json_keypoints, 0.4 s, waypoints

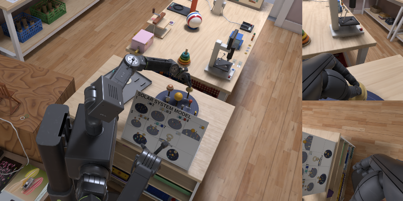R 270 -84 458, -30 83 -47, 54 -26 -80, 81, tips 13 -10 103, 18 89 104, 3 90 105, -11 90 102, -24 88 86. L 526 650 128, 50 -45 -74, -43 -87 24, 0, tips 12 -32 105, 14 -43 105, 6 -36 62, -8 -34 56, -18 -32 50. Base. Camera 207 -700 1444, 5 67 -74, 99 4 10
{"right": {"points": [306.3, -183.6, 514.7, 242.9, -71.2, 498.1, 297.6, -97.2, 417.8], "thumb": [12.5, -10.4, 103.3], "index": [17.7, 89.1, 104.2], "middle": [3.3, 89.7, 105.3], "ring": [-10.5, 90.0, 102.1], "little": [-23.6, 87.9, 85.7]}, "left": {"points": [466.7, 703.6, 217.7, 522.1, 641.3, 130.8, 530.7, 658.7, 126.1], "thumb": [12.5, -32.3, 105.0], "index": [14.0, -43.1, 105.5], "middle": [5.6, -36.1, 62.4], "ring": [-8.4, -33.8, 55.7], "little": [-18.3, -32.4, 50.2]}, "base": [0.0, 0.0, 0.000]}

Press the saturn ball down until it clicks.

{"right": {"points": [305.9, -184.8, 514.8, 242.5, -72.4, 498.2, 297.2, -98.4, 417.9], "thumb": [12.5, -10.3, 103.3], "index": [17.8, 89.0, 104.3], "middle": [3.3, 89.6, 105.3], "ring": [-10.6, 89.9, 102.2], "little": [-23.7, 87.8, 85.8]}, "left": {"points": [466.5, 702.4, 204.0, 522.0, 640.1, 117.2, 530.7, 657.9, 112.4], "thumb": [13.3, -39.5, 103.3], "index": [15.5, -37.0, 103.9], "middle": [5.6, -36.1, 59.4], "ring": [-8.4, -33.8, 52.7], "little": [-17.3, -32.4, 48.2]}}
